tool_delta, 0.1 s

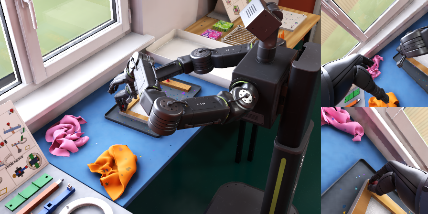R -195 1156 1505, 1 100 7, -87 -2 50, 5, tips 13 28 105, 18 43 106, 3 48 104, -11 39 102, -23 41 91. L -156 938 1318, 0 100 0, 86 0 -50, 81, tips 13 10 103, 18 -89 104, 3 -90 105, -11 -90 102, -24 -88 86. Base. Camera 1193, -1 61 79, 100 1 0

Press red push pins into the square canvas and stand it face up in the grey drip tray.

R499500497500500500503t500498500i500506501m500503500r500502500l500504500 L500500500 B500500500
